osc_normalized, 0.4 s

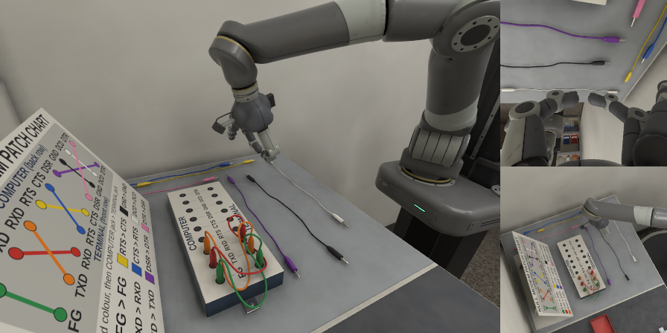R 550 -106 929, -31 -17 -94, 22 -97 10, 14, tips 0 -20 158, 30 125 157, 0 17 160, -30 125 157. Base. Camera 766 480 1213, -26 -85 -46, -96 29 1

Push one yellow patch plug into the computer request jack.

[-0.045, -0.292, -0.012, -0.024, 0.060, 0.660, 0.83, 0.000, 0.008, -0.002, 0.000, 0.000, 0.000, 0.000, 0.000, 0.000, 0.000, 0.000, 0.000, 0.000, 0.000, 0.000]
